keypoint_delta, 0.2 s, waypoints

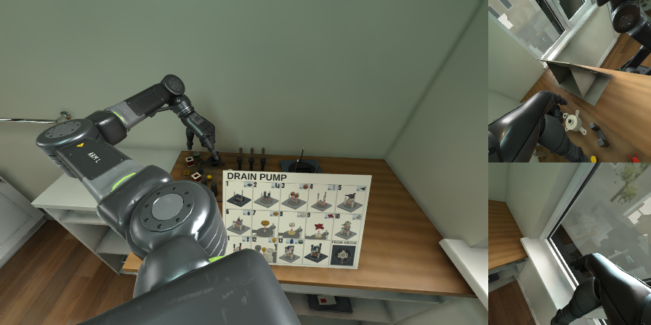R 499 177 -88, 0 100 0, 91 0 42, 96, tips 15 -12 123, 21 106 124, 4 106 125, -13 107 122, -28 104 102. L -146 415 537, 0 100 0, -87 0 49, 72, tips 15 12 123, 15 -105 124, 6 -44 75, -10 -40 68, -22 -38 61. Base. Head 65 41. Camera 1485, 0 65 76, 100 0 0

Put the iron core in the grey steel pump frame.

R500500500500500500500500500 L501514500508500494491501504t500492502i500510502m500500500r500500498l500499499 B501500500
